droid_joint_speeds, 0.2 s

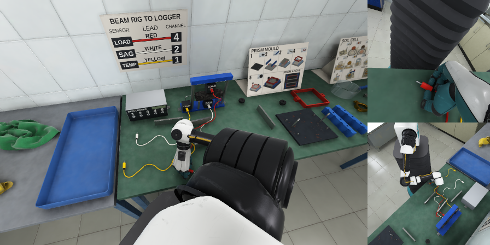R joints -21 41 115 74 -100 -85, 167 -301 -4, -21 -7 -97, -31 95 0, 4, tips 18 33 106, 18 60 108, 7 44 74, -10 40 66, -21 39 60. Torso joints 426. Base. Head -55 51. Camera 34 -67 703, 36 -51 -78, -82 -57 0

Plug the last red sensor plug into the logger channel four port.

[0.00, 0.00, 0.01, 0.00, 0.00, 0.00, 1.00, 0.012, 0.081, -0.050, 0.019, -0.074, -0.052, 0.000, -0.002, -0.013, 0.000, 0.000, -0.011, 0.002, 0.000, -0.016, 0.000, 0.000, 0.000, 0.00, 0.00, 0.00]
